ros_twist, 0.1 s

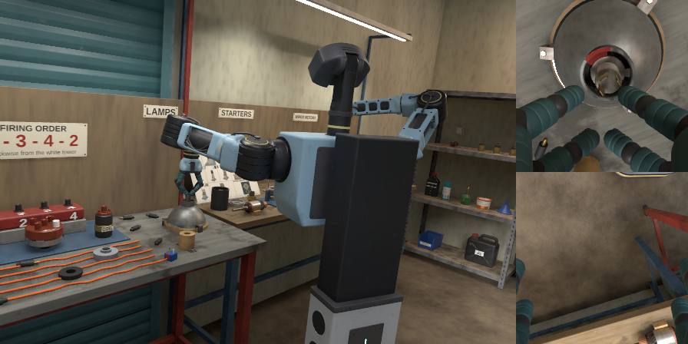R 394 -265 282, 0 0 -100, 0 100 0, 112, tips 19 -66 131, 19 66 131, -19 66 131, -19 -66 131. L 590 260 142, 1 2 -100, -9 -100 -2, 24, tips 19 19 131, 19 -21 131, -19 -9 127, -19 9 127. Base. Camera -813 641 507, 89 -42 -18, -41 -91 9

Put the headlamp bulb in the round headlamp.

right_twist: {linear: {x: 0.000, y: 0.000, z: 0.000}, angular: {x: 0.00, y: 0.00, z: 0.00}}
right_gripper: {position: 0.112}
right_thumb: {thumb_x: 0.000, thumb_y: 0.000, thumb_z: 0.000}
right_index: {index_x: 0.000, index_y: 0.000, index_z: 0.000}
right_middle: {middle_x: 0.000, middle_y: 0.000, middle_z: 0.000}
right_ring: {ring_x: 0.000, ring_y: 0.000, ring_z: 0.000}
left_twist: {linear: {x: -0.157, y: 0.189, z: -0.021}, angular: {x: 0.01, y: -0.02, z: 0.94}}
left_gripper: {position: 0.078}
left_thumb: {thumb_x: 0.000, thumb_y: 0.115, thumb_z: 0.001}
left_index: {index_x: 0.000, index_y: -0.115, index_z: -0.005}
left_middle: {middle_x: 0.000, middle_y: -0.138, middle_z: 0.002}
left_ring: {ring_x: 0.000, ring_y: 0.138, ring_z: 0.002}
cmd_vel: {linear: {x: 0.000, y: 0.000}, angular: {z: 0.00}}
